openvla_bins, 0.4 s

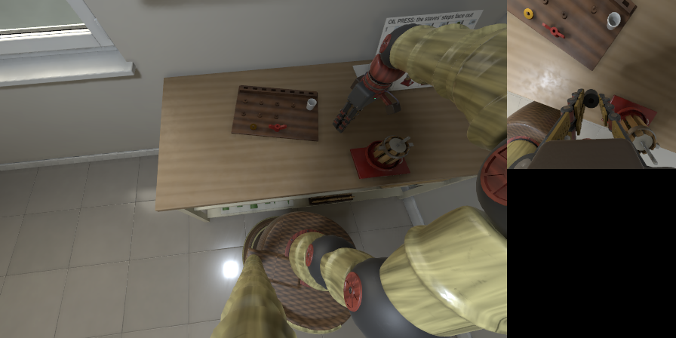R 315 -162 672, -2 35 94, 85 -49 20, 29. Base. Camera 779, 0 -36 -93

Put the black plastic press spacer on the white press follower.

208 141 94 128 128 128 40 128 128 128
